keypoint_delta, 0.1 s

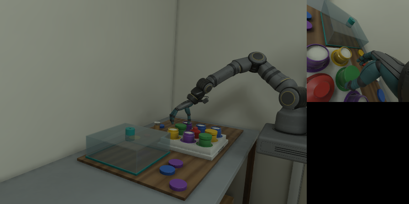R 148 303 1124, -3 100 -2, -100 -3 -7, 68, tips 13 -1 104, 18 80 106, 3 79 106. Base. Camera 420, 1 18 98, 100 -4 0

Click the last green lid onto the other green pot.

R484474444511500505494501495t500496500i500502500m500503500 B500500500
